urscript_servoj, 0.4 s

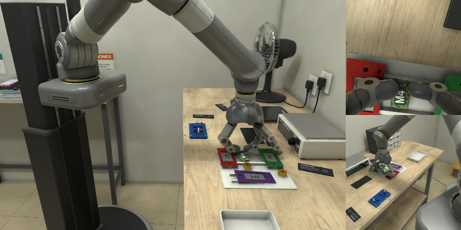R joints 27 53 42 96 -60 55 -6, 647 37 21, 3 2 -100, 89 45 3, 12, tips 0 -19 158, 30 112 167, 0 17 161, -30 112 167. Torso joints 823. Camera 705 -758 459, -33 87 -38, 94 35 -1
servoj([0.4663, 0.9303, 0.7276, 1.6789, -1.0486, 0.9517, -0.1015])
rq_move(234)
set_thumb([0.000, -0.019, 0.158])
set_index([0.030, 0.112, 0.167])
set_middle([0.000, 0.017, 0.161])
set_ring([-0.030, 0.112, 0.167])
set_torso([0.823])

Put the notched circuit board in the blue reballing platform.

servoj([0.4708, 0.9175, 0.7346, 1.6791, -1.0404, 0.9645, -0.1133])
rq_move(255)
set_thumb([0.000, -0.017, 0.157])
set_index([0.030, 0.108, 0.169])
set_middle([0.000, 0.013, 0.158])
set_ring([-0.030, 0.109, 0.169])
